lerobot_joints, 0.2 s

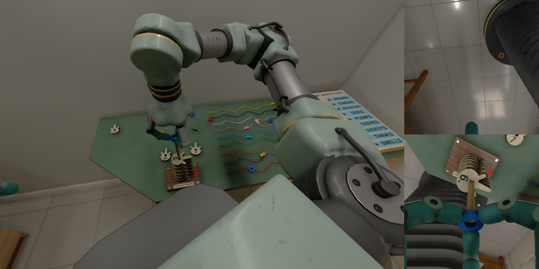R joints 94 37 -75 130 -121 126 -10, 358 -140 244, 0 0 -100, -49 -87 0, 20, tips 0 -19 133, 15 8 132, -15 8 132. L joints 125 54 -94 126 -101 120 -58, 348 241 339, 0 0 -100, 0 -100 0, 142, tips 0 82 147, 71 -41 147, -71 -41 147. Torso joints 328. Base. Head -34 50. Camera 89 -43 597, 53 -36 -77, -56 -83 0
{"right_j1.pos": 94.0, "right_j2.pos": 37.1, "right_j3.pos": -74.9, "right_j4.pos": 130.3, "right_j5.pos": -120.9, "right_j6.pos": 126.0, "right_j7.pos": -10.0, "right_grip.pos": 14, "right_thumb_x.pos": 0.0, "right_thumb_y.pos": -19.4, "right_thumb_z.pos": 132.5, "right_index_x.pos": 15.2, "right_index_y.pos": 7.7, "right_index_z.pos": 132.2, "right_middle_x.pos": -15.2, "right_middle_y.pos": 8.1, "right_middle_z.pos": 132.2, "left_j1.pos": 124.6, "left_j2.pos": 54.0, "left_j3.pos": -94.0, "left_j4.pos": 125.6, "left_j5.pos": -100.7, "left_j6.pos": 120.4, "left_j7.pos": -58.2, "left_grip.pos": 100, "left_thumb_x.pos": 0.0, "left_thumb_y.pos": 82.0, "left_thumb_z.pos": 146.6, "left_index_x.pos": 71.1, "left_index_y.pos": -41.0, "left_index_z.pos": 146.5, "left_middle_x.pos": -71.1, "left_middle_y.pos": -41.0, "left_middle_z.pos": 146.5, "t1.pos": 327.6, "forward.pos": 0.0, "left.pos": 0.0, "turn_left.pos": 0.0, "pan.pos": -34.3, "tilt.pos": 50.2}

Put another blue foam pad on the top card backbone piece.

{"right_j1.pos": 93.4, "right_j2.pos": 37.3, "right_j3.pos": -75.2, "right_j4.pos": 130.6, "right_j5.pos": -121.4, "right_j6.pos": 125.5, "right_j7.pos": -9.8, "right_grip.pos": 3, "right_thumb_x.pos": 0.0, "right_thumb_y.pos": -17.9, "right_thumb_z.pos": 131.8, "right_index_x.pos": 12.9, "right_index_y.pos": 6.7, "right_index_z.pos": 131.1, "right_middle_x.pos": -11.5, "right_middle_y.pos": 6.3, "right_middle_z.pos": 130.4, "left_j1.pos": 124.6, "left_j2.pos": 54.0, "left_j3.pos": -94.1, "left_j4.pos": 125.6, "left_j5.pos": -100.7, "left_j6.pos": 120.4, "left_j7.pos": -58.2, "left_grip.pos": 100, "left_thumb_x.pos": 0.0, "left_thumb_y.pos": 82.0, "left_thumb_z.pos": 146.6, "left_index_x.pos": 71.1, "left_index_y.pos": -41.0, "left_index_z.pos": 146.5, "left_middle_x.pos": -71.1, "left_middle_y.pos": -41.0, "left_middle_z.pos": 146.5, "t1.pos": 327.6, "forward.pos": 0.1, "left.pos": 0.1, "turn_left.pos": 0.0, "pan.pos": -34.3, "tilt.pos": 50.2}
